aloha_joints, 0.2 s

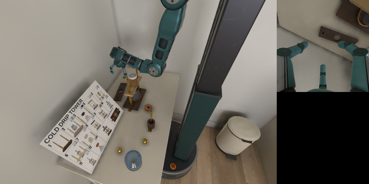R joints 4 6 100 -44 -87 -92, 470 -115 885, 28 -9 -96, 3 100 -8, 95, tips 0 -56 153, 49 28 153, -48 28 152. Torso joints 768. Base. Camera -15 586 1474, 31 -64 -70, -92 -38 -7
[0.076, 0.097, 1.738, -0.763, -1.511, -1.609, 0.64, 0.000, -0.056, 0.153, 0.049, 0.028, 0.153, -0.048, 0.028, 0.152, 0.768, 0.000, 0.000, 0.000]

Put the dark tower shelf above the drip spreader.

[0.091, 0.184, 1.529, -0.734, -1.573, -1.521, 0.64, 0.000, -0.056, 0.153, 0.048, 0.028, 0.153, -0.049, 0.028, 0.152, 0.768, 0.000, 0.000, 0.000]
